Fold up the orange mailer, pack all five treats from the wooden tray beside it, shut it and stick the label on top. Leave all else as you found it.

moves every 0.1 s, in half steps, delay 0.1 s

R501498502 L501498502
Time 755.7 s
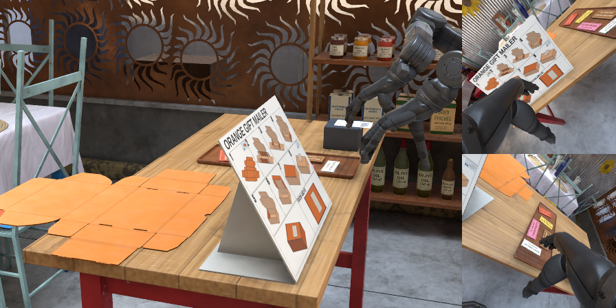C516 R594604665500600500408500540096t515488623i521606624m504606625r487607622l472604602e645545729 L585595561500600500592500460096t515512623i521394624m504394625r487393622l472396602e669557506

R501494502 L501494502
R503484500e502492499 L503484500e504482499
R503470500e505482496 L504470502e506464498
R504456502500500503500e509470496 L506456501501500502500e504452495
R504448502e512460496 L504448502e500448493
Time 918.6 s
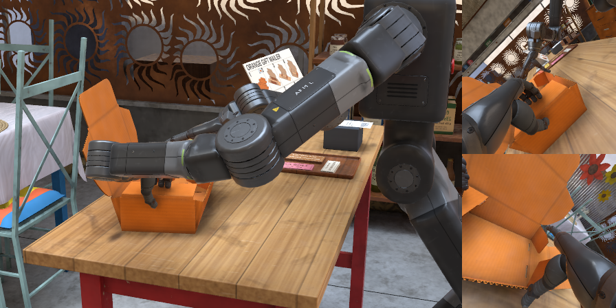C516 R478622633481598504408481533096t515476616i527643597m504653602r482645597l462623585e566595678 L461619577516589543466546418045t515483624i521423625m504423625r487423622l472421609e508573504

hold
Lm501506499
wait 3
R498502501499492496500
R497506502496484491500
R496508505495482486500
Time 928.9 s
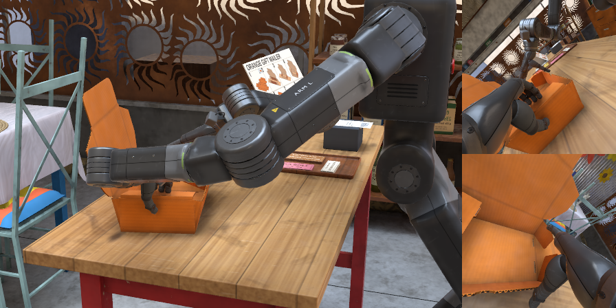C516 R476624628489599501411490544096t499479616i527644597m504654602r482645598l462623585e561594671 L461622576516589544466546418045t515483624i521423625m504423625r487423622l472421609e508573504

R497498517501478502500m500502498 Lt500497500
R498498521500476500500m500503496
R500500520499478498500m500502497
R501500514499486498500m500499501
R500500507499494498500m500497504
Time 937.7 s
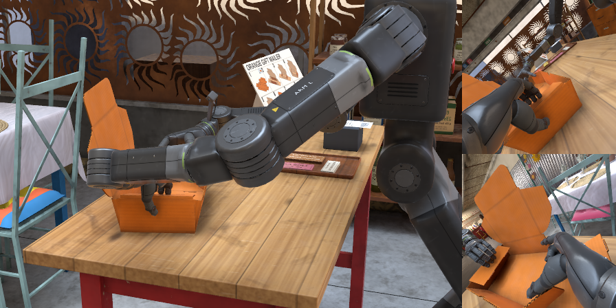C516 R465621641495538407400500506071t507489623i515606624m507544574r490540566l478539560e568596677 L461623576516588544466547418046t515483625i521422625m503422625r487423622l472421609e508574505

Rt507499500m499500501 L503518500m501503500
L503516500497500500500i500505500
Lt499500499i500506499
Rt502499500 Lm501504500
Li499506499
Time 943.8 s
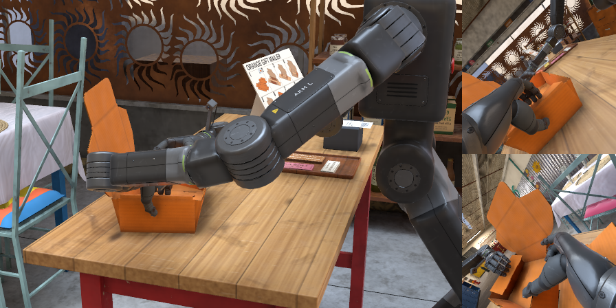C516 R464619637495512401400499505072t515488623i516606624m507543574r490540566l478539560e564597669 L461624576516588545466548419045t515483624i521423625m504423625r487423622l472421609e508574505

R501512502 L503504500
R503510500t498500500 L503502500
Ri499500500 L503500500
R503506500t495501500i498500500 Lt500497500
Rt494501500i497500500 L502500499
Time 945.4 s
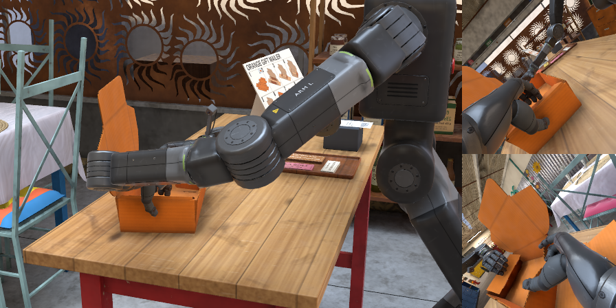C516 R463621637494512401400499505052t520500625i517592626m507543574r490540566l478539560e562597668 L461624576516588544466547418043t515483624i521426625m504423625r487423622l472421609e508574505

Rt497534497i500467496l501500497 Lt500498500
Rt498527496i501475496m500500497r500500497 Li501502500
Rt497507498i500496499m500500497r500500497l501501498 Li501502500
Rt497489501i499513502m500500497r500500497l501501498 Li500502500
Rt496482503i498519503m500500497r500500497l500500498 Li500501500
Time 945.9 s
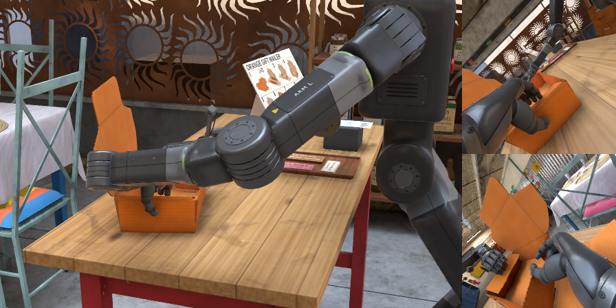C516 R463622637494512401400499505006t519532622i518561623m507543569r490540562l479540556e562597668 L461624576516588544466547418044t515483624i522425625m504423625r487423622l472421609e508574505

Rt496482502i498519502m500500497r500500497l500500498 Lt500499500
Rt495484501i498516501m500500497l500500498
Rt495487500i498514500m500501498r500501499l500501498
Rt494489500m500501500r500502500l500501500 Li500501500
Rt494490500i498510500m500500502r500501501l500500502
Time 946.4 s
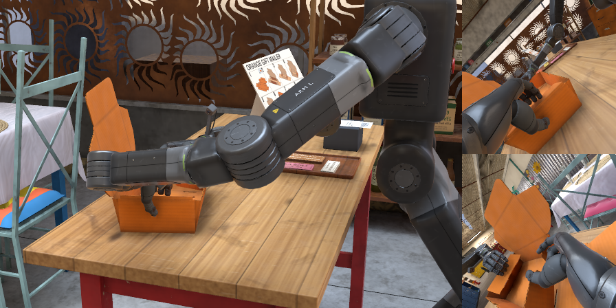C516 R463621637494511401400499505031t522515625i518578626m507544565r490540559l479541553e562597668 L461623576516588544466547418044t515483624i521424625m504423625r487423622l472421609e508574505

Ri498509500m500500504r500500502 Lt499499500
Rr500500503l500499502
Ri497509500m500500503l501499502
R503506500t493492500r500500502
R503498500i497509499m500500502r500499502l500500502
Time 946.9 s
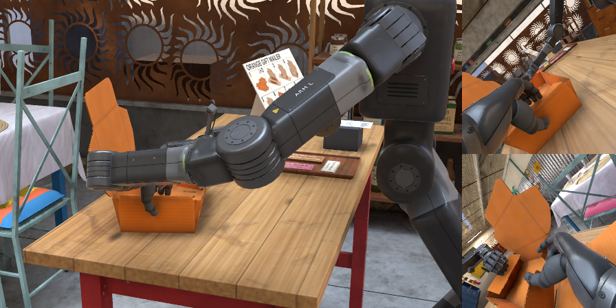C516 R463621637494511401400499505035t522512625i518580626m507544570r490541562l479540556e563597668 L461623576516588544466547418045t515483625i521424625m504423625r487423622l472421609e508574505

R504488502m500500502
R504480502
R503480500i499504500r500500501
R503486500t499497499i500503500m500500502r500500502l500500501
hold
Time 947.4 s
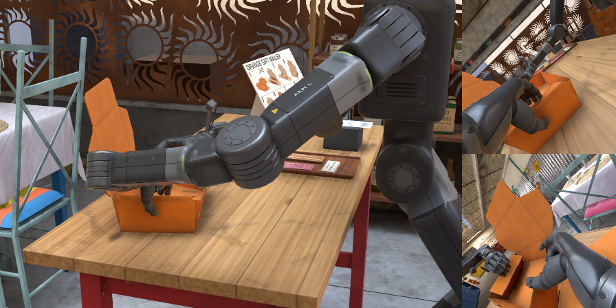C516 R463618637495512401400500505047t515505625i515589626m507544572r490540564l478540558e564598669 L461623576516588544466547418045t515483625i521423625m504423625r487423622l472421609e508574505

Ri500501500l500500501 Lt500500499
Rl501499501 Li499501500
Rt500497500i500503500 Li499501501
Rt500491500i500508500
Rt500487500i500513499
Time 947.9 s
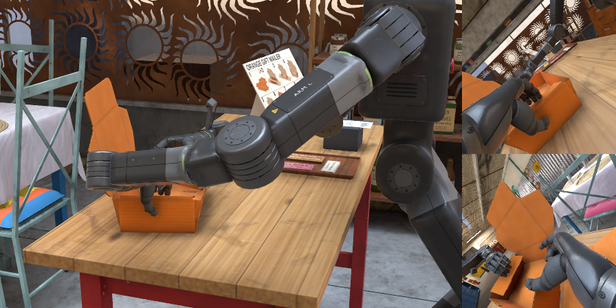C516 R463618637495512401400500505054t515500624i515594626m507544574r490540566l479539559e565598670 L461623576516588544466547418045t515483624i520423626m504423625r487423622l472421609e508574505

Rt500488499i500511498 Lt500500501i500502500
hold
hold
Li501502499
hold
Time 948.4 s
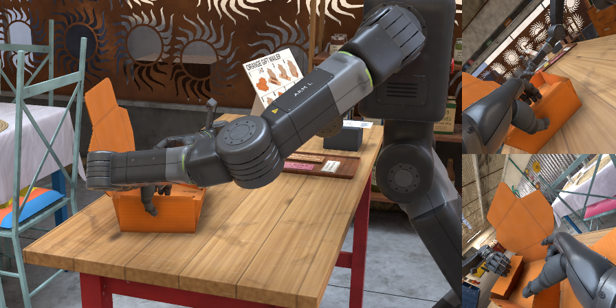C516 R463618637495512401400500505072t515488623i515605624m507544574r490540566l479539559e565598670 L461623576516588544466547418045t515483625i521423626m504423625r487423622l472421609e508574505

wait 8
Lt499500499
hold
Li499502500
Lt500499500
hold
Li500502500
hold
hold
Lt500500501
hold
hold
hold
hold
Li501502500
hold
hold
Lt501499499
hold
Lt500499499
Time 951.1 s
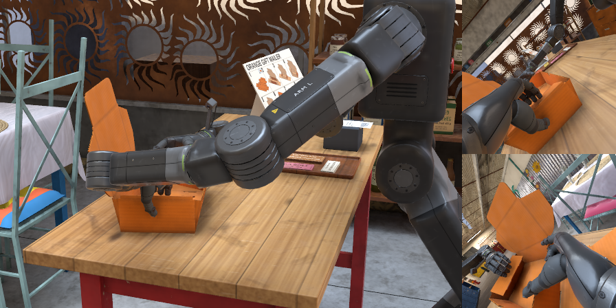C516 R463618637495512401400499505072t515488623i515605624m507544574r490540566l479539559e565598670 L461624576516588544466547418045t516483624i522423625m504423625r487423622l472421609e508574505

hold
Li499503500
hold
hold
Li500502500
hold
Lt500499501
R501496502
Lt499499501
hold
hold
Lt500500499
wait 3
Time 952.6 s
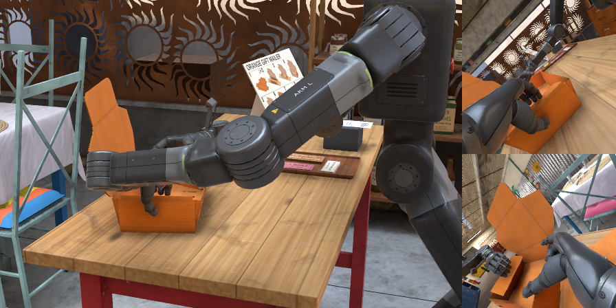C516 R463617637495512401400500505072t515488623i515605624m507544574r490540566l479539559e565598670 L461624576516588544466547418045t515483624i521423626m504423625r487423622l472421609e508574505

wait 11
Li501502499
hold
hold
Li500502500
hold
hold
R503498500
hold
Li499502500
Lt500499500
R503504500
R503510500 Lt500499501
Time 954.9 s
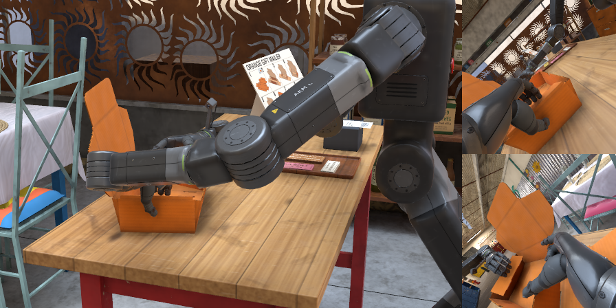C516 R463618637495512401400499505072t515488623i515605624m507544574r490540566l479539559e565598670 L461624576516588544466547418045t515483624i521423625m504423625r487423622l472421609e508574505

R503516500 Li500503501
R501516502
R501512502
R503508500 Lt499500500
Rt496500500
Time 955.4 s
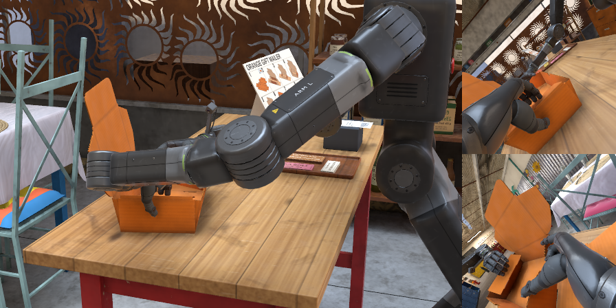C516 R463620637494511401400499505072t519488623i517605624m507544574r490540566l479539559e563597668 L461623576516588544466547418045t515483625i521424626m504423625r487423622l472421609e508574505

Rt495500500 Li500502499
Rt494500500 Lt500500499
Rt495502500i498494501
R503506500t496507502i498489502
R503508500t496513501 Li501502500
R503510500t496515501i498492501 Lt500499500
Ri499494500
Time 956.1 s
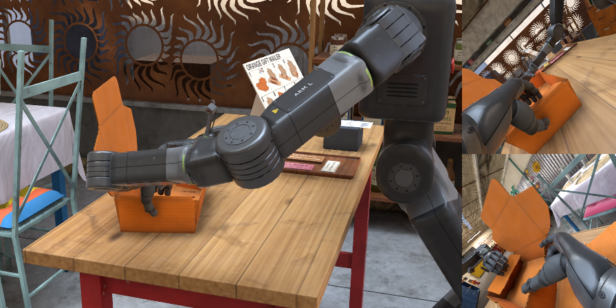C516 R463621637494512401400499505057t519498625i516596626m507544574r490540566l479539559e563597668 L461624576516588544466547418045t515484624i521424625m504423625r487423622l472421609e508574505

R503510500t496504500
R503510500t496502500i498499500
Rt496508500i498494500m500500499r500500499l500500499 Li500501500
R504510499m500500497r500500497l500500497
hold
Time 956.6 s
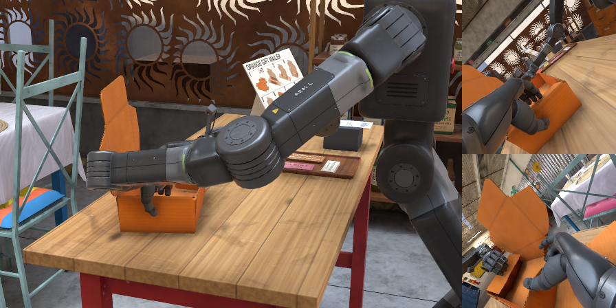C516 R463622637495512401400499505046t519506625i517589626m507544573r491540565l479539558e562597668 L461624576516588544466547418045t515483624i521424625m504423625r487423622l472421609e508574505

Ri498497500m500500497r500500497l500500497
R503506500t496501500i498499500m500500497r500501498l500501498
Rt496499500i499501500
Rm500500499l500501500 Li499501499
Rt496498500i499502500m500500501r499500501l500500501 L504500502
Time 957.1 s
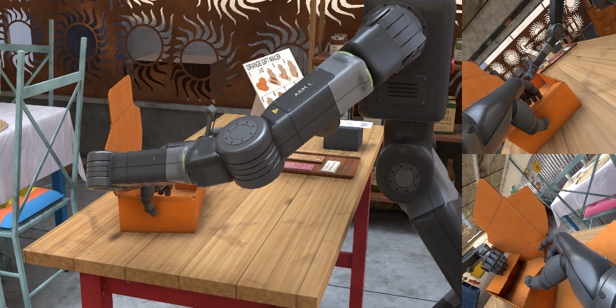C516 R463622637495512401400499505045t519506625i517588626m507544569r491541561l479540555e562597668 L461624576516588544466547418045t515483624i521424625m504423625r487423622l472421609e508574505

Ri498502500m500500502l500500502 L504504502i499501500
Rm500500503r500500502 L501508502
Rt496500500 L501512502503500500500
Rt496503500i498497500m500500501 L502514499506500501500i501501500
Rt496504500i498496500m500500498r500500498l501500499 L502516499510500500500i501501500
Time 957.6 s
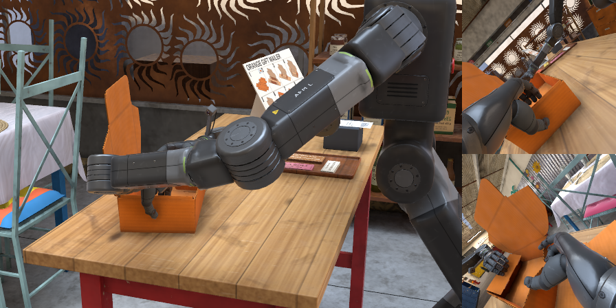C516 R463622637495512401400499505046t519505625i517589626m507544572r490541563l478540557e562597668 L461626576516587546466549419045t515483624i520423625m504423625r487423622l472421609e509575506

Rt496504500i498496500m500500497l500500498 L502514499510500500500
Rm500500497r500500497
Rt496501500i499500500m500500498r500501498l500500498
Rt496500500i499501500l501500499 Li500502500
Rt496499500i499502500m500500501r500500501l501500501
Li500501500m500501500r500502500l500501500
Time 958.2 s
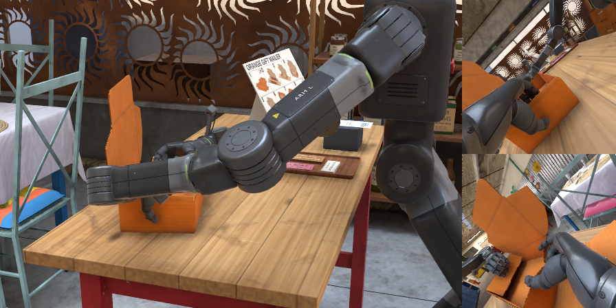C516 R463622637495512401400499505044t519507625i517587626m507544568r490542560l479540554e562597668 L461627576516585550466552422045t515483624i521423625m504423625r487423622l472421609e509577507

Rt496502500i498499500 L504500502496490501500i500500501m500505500r500505500l500505500
Rt496503500i498497500 L506500505490474500500r500505500
Rm500500499r499500499l500500499 L509498506487464499500m500505500r500505500l500505500
Rt496503500m500500498r499501498 L510498507487462499500t501490499i500506499m500501500r500502500l500502500e533490436
Rl500501498 L510498507487462499500t502476495i500512497m500504498
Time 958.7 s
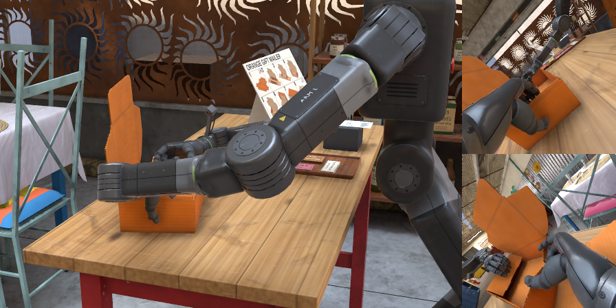C516 R463622637495512401400499505043t519507625i517586627m507544569r490541561l479540555e562597668 L462628576508588546481547414044t515483624i521422626m504427625r487429622l472427609e515577497

Rm500500498 L510498507486462498500t503465490i500517496m500507498
Rr500500499 L510494510487462499500m500508498
L508494511487462499500t503476491i499515496m500512497r500503500l500503500
L503498510482480499500t504481493i499515496m501512497r500506500l500506500
L493506507474500499500t505483495i499512497r500505499l500506500
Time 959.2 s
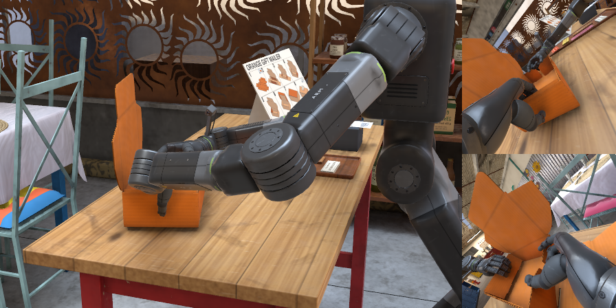C516 R463622637495512401400499505041t519509625i516586626m507544566r490542559l479541554e562597668 L464628577496593535510535407019t512467622i521434624m504432624r487430622l472428609e518571487

L484512505469514498500t506486496i499506499m500505499r500505498l500502500
L481516501464518499500t505491498i499501500m500502500r500503499l500501500
L481520501463518500500t504495499i500498501m499500501r501500500l500501500
L483530500463516500500t502499500i500497501m500499501r500498501
Rt496499500 L487528499473510500500t498502501i500498501
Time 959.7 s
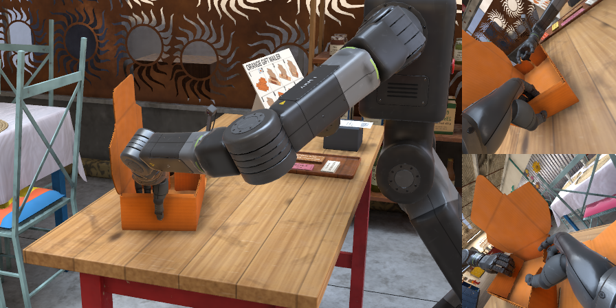C516 R463622637494512401400499505040t519510625i516586626m507544566r490542559l479541554e562597668 L460631577499600509498509400020t518468623i521433625m504433625r488433621l472433609e508568497

L492518496484506499500t497503501i500499500m500501500r500499500l500501500
Rm500500501 Lt497503501m500501500
Ri499500499 Lt499503500r500501500
Ri499501499r500500501 Lt500503500i500501500m500501500r500499500l500496500
Rt496498500l500499501 Lt500496500i500499500m499500500r499500500l500505500
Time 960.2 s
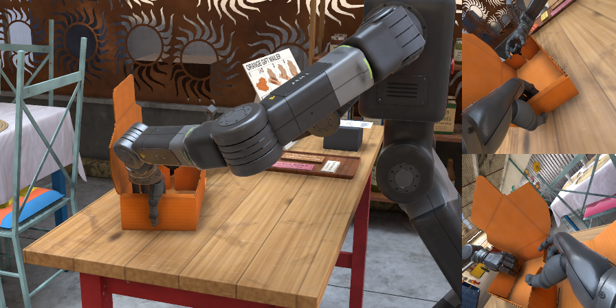C516 R463622637494511401400499505040t519510625i516585626m507544567r490542559l479541554e562597668 L459634578500600500495500400027t515473624i521430625m504431625r488431622l472434609e507567500

Rt496497500i499503500m500500501 L501504492t500496500m499500500
Rt496496499i499503500m500500502r500500502l500499502 Lm500501500
Ri499503500m500500502r500499502l501500502 L500504490t500497500i500499500m501501500r501500500l501501500
Rt496496499m500500502r500499502l501500502 L501504492t501492498i500504499m501503499r501501500l501495500
Ri499503500m500500502r500499502 L502504489t502480493i500511498m500507498r501503499
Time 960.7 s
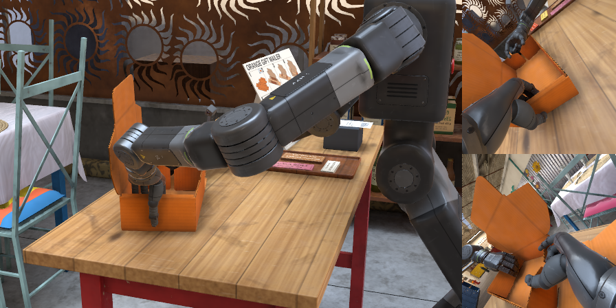C516 R463622637495512401400499505042t519509625i516587626m507544569r490541562l479540556e562597668 L459634577500600500494500400025t515469624i521428625m504429625r487431622l472436610e507567500

Rm500500502l500500501 Lt503471487i499517495m500511496r500505499l500498499
Rm500500502r500500502l500500501 L501502492r500506498
Rt496498500i499501499r500500501 L502500496t503477490i499516496m500511497r500506499l500502500
Rt496501500i499498499m500500499r500500499 Lt503480491i500515496m500510497r500506499
Rm500500497r500501498l500500498 Lt503481492i500515496l500501500
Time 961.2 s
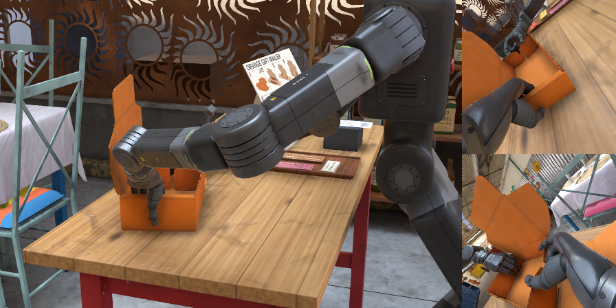C516 R463622637495512401400499505042t519508625i516586626m507544572r490540564l479540558e562597668 L459635575500600500494500400011t515459621i520434624m504433625r487434621l473434609e507568499

Rt496499500i499501500r500501498 Lt503480491i500515495m501510496r501506498l500502500
Rt496497500i499503500 Lt503479491
Ri499504500m500500501l501500500
Rt496496500r500500501l501500501
Rm500500502 L503496500i499515495l500502500
Ri498503500l500500501 L506494501
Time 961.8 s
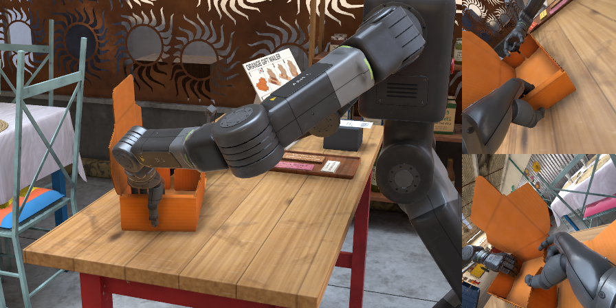C516 R463622637495512401400499505042t519508625i517587626m507544570r490541562l479540556e562597668 L459635575500600500494500400010t515459622i521435624m504434625r488435621l473436609e507568499

Rm500500502r500499501l500500501
Lm500510496l500500499
Rr500500501l500500501
Rt496500500i499499500
Rt496502500i499498500m500500498r500501498l500500499 Lt503481492i500514496
R504492502m500500497r500500497l500500498 Lt502487495i500510497m500507497r500504499
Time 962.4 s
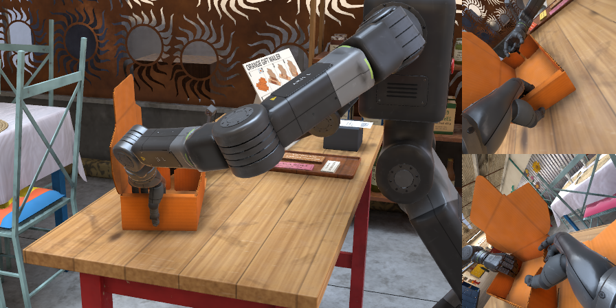C516 R463622637495512401400499505041t520509625i516586626m507544572r490541564l478540558e562597668 L459634575500600500494500400010t515460622i521435625m504435625r488435621l473436608e507567499

R505474504502498499500t496500500m500500497r500500497 Lt501492498i500508498m500506498r500503499l500500501
R507462503507496500500t497499500i499501500m500500497l501500498 Lt501495498i500506498m500505498
R512460499513494501500t499494499i500505499m500500505r500499505l501499504 Lt501495499m500504499r500502500
R516468495523490501500e516492535 Lt500496499i500504499r500501500
R519474491530488500500i500503499e512486541
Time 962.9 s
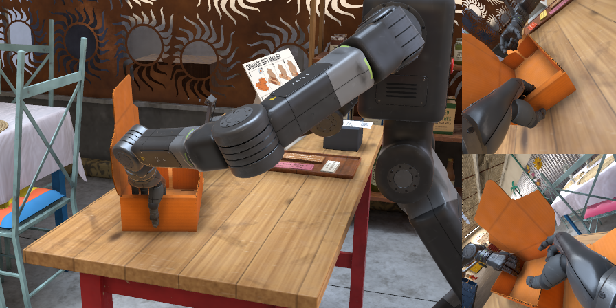C516 R465616637498520402400499501047t515505624i515589626m507544573r490540565l479539559e566597673 L459634575500600500495500400013t516463623i522435625m504435625r488436621l473436609e507567499

R520476490534484503500 Ll500501500
R521478488534484503500 Lt500495499m501503499
R521476488537484503500
R521478488536486501500 Li499503499
R516484491524490502500
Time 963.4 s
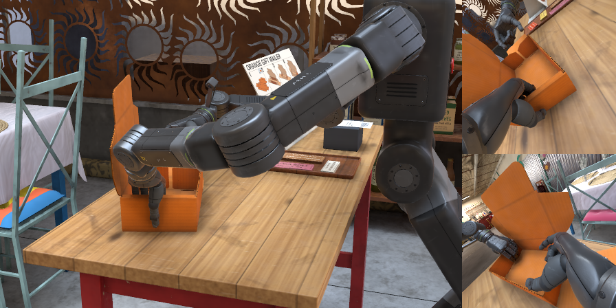C516 R470612634510549413401500488048t516504624i515590625m507544574r490540566l479539560e567592682 L459634575500600500495500400013t516463623i521435625m504436625r488436621l473437609e507567499

R508492497511494502500
hold
hold
hold
R503496500
hold
